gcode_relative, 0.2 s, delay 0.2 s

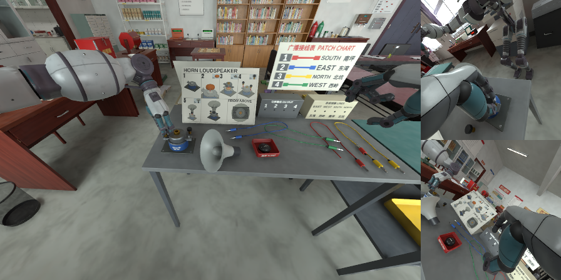R 662 -357 1075, 41 19 -89, 69 57 44, 38, tips 22 18 144, 22 98 145, 9 54 93. L 714 289 897, 0 -2 -100, 65 76 -2, 13, tips 22 -41 152, 31 -74 153, 5 -75 154. Base. Camera 253 12 1273, 74 11 -66, 14 -99 0

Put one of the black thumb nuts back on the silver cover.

T2 G91 G1 X1.4 Y0.2 Z-0.1 A-0.1 B-0.5 C-22.4 S0.0
T2 M100 (thumb) -1.2 4.0 2.3
T2 M100 (index) -0.4 -3.1 1.7
T2 M100 (middle) 0.4 -2.4 1.0
